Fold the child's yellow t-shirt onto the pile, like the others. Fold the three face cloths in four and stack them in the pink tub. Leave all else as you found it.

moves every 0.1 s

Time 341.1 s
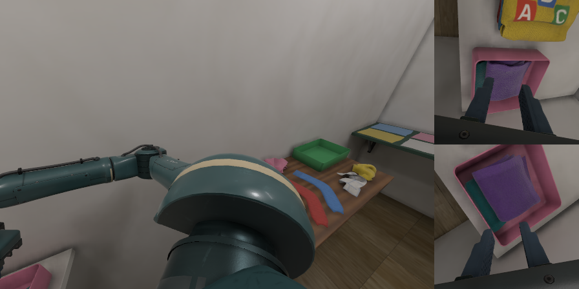C529 R377600279466593484410463477035e454564338 L393600246458591503417463457035e407556172 E420529

B480500438
B478500431
B477500426
B476500422
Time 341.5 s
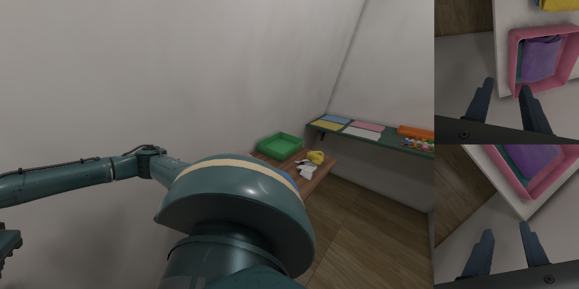C529 R377600279466593484410463477035e451564337 L392600246458591503417463457035e407556171 E420529

B475500420
B474500417
B475500419
B475500419
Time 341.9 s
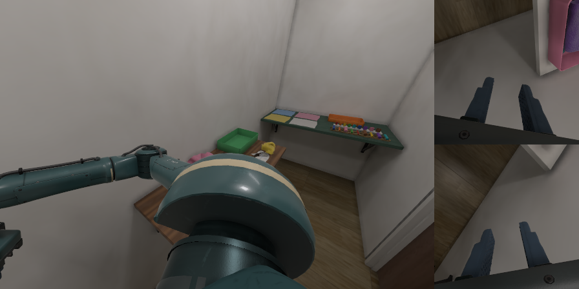C529 R377600279466593484410463477035e451564337 L392600246458591503417463457035e407556170 E420529

B476500422
B477500426
B478500431
B480500438
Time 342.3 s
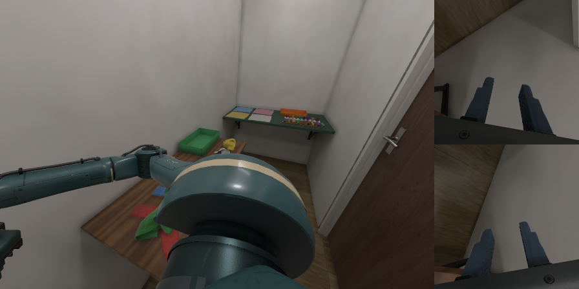C529 R377600279466593484410463477035e451564337 L392600246458591503418463457035e407556170 E420529

B483500445
B485500453
B488500461
B491500470
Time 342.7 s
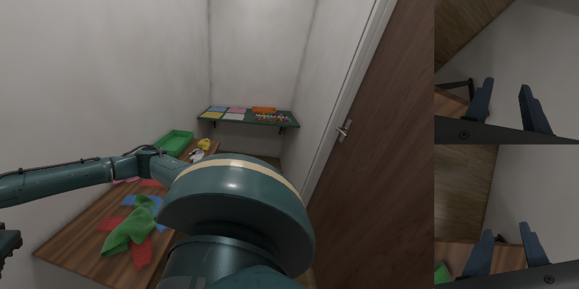C529 R377600279466593484410463477035e451564337 L392600246458591503418463457035e407556171 E420529

B494500481
B497500491
hold
hold
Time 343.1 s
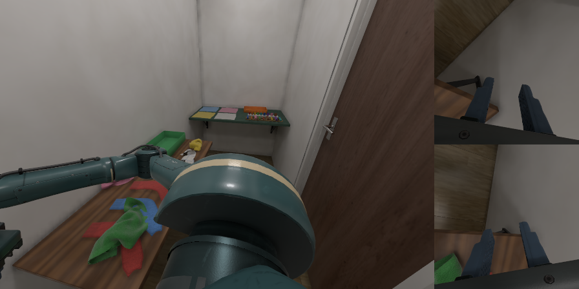C529 R377600279466593484410463477035e451564337 L392600246458591503418463457035e407556171 E420529

hold
hold
R503501511502496500500
R506502521504492499500
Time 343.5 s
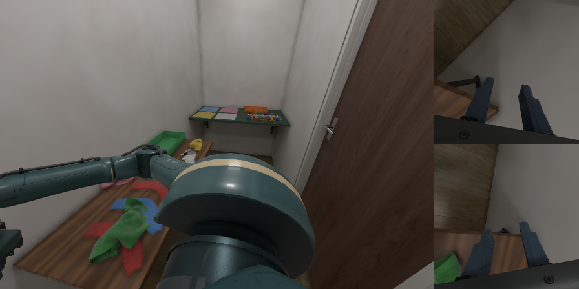C529 R378600281466593485410463475035e452564338 L392600246458591503417463457035e407556171 E420529

R508502526504491499500
R507502525504491499500
R507502526505491499500
R507503526505491499503
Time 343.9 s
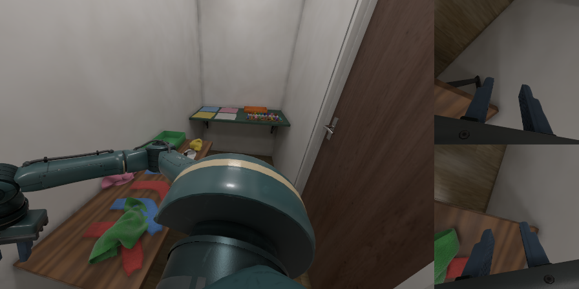C529 R381601292469594486414467461035e457563343 L392600246458591503417463457035e407556171 E420529

R507502526505491499500
R507502525505491499500
R507502525505491499500
R507503526505491499500
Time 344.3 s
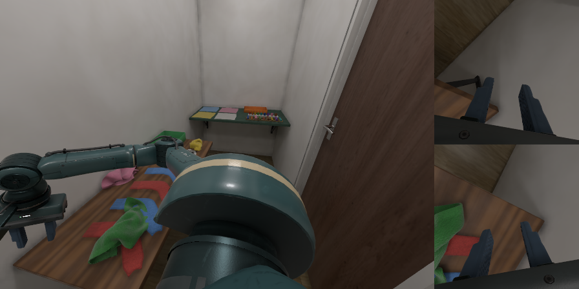C529 R384602303472596489420471447038e462561347 L392600246458591503417463457035e407556171 E420529

R507502527504491499500
R507502526504491499500
R507502525505492499500
R507502525505492499500
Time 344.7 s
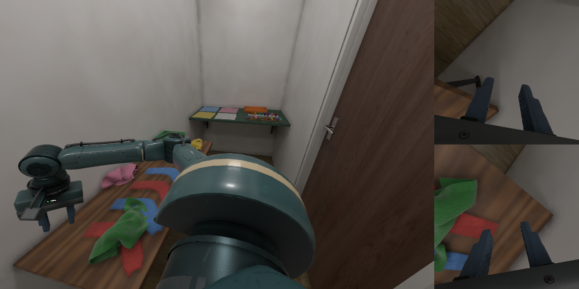C529 R387603314475597492428476435038e467560351 L392600246458591503417463457035e407556170 E420529

R507502526505491499500
R507502526505491499500
R507502527505491499500
R507502526505491499500
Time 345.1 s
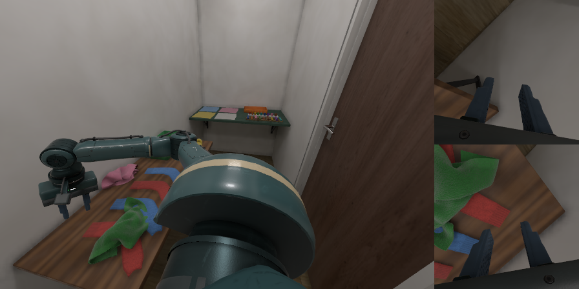C529 R390604325477597496437482425038e472559353 L392600246458591503417463457035e407556171 E420529

R507502526505491499500
R507502526505491499500e512493506
R507502527504491499500
R507502526504491499500
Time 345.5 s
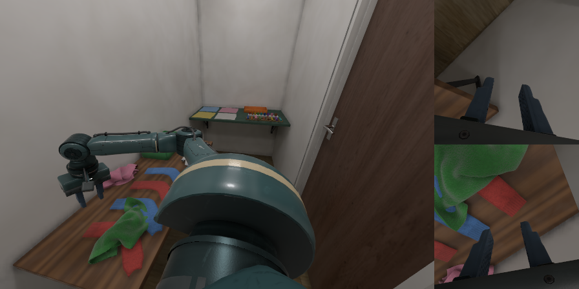C529 R392605335479598499446487417038e477557356 L392600246458591503417463457035e407556171 E420529

R507502526505491499500
R506502525505491500500
R506502526505491500500
R507502526505491499500
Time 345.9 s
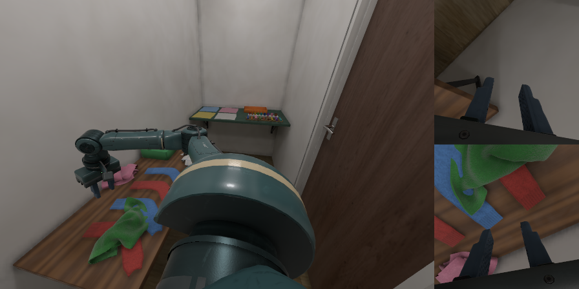C529 R395606347480598503459495409038e481556357 L392600246458591503417463457035e407556171 E420529

R507502526505491499500
R506502524504492499500
R504501515503495499500
hold
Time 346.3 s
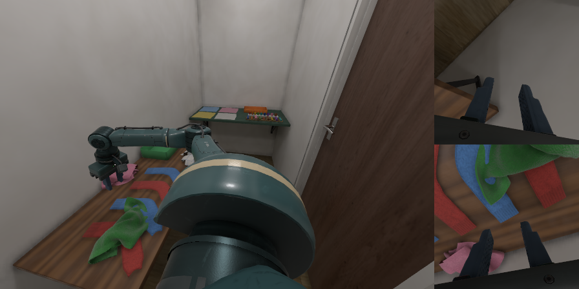C529 R398606356480598507470500405038e483555358 L392600246458591503417463457035e407556170 E420529

R500500500
R500500500
R501501501499501500500
R503507505496502500500
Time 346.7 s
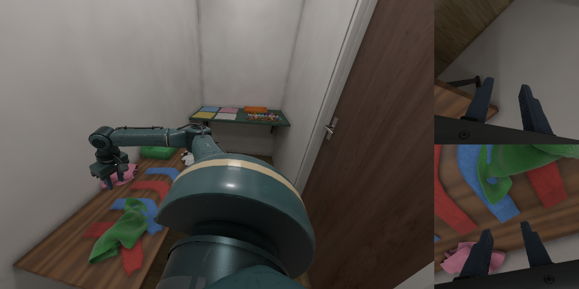C529 R398607357481598506469500405038e483555358 L392600246458591503417463457035e407556171 E420529

R505514509493503499500
R506517512491504499500
R506517511490504499497
R506516509491504499500
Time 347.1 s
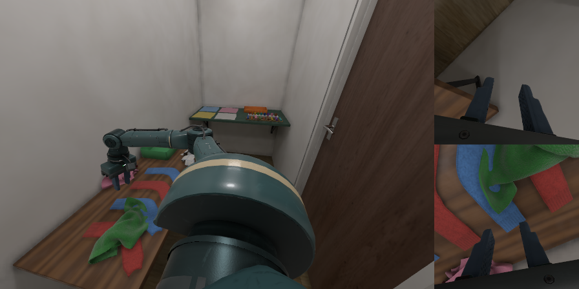C529 R401614361482598494464488408035e485557358 L392600246458591503417463457035e407556171 E420529

R505516508491504499500
R504515507491503499500
R503515506491503499500
R503514504491504499500
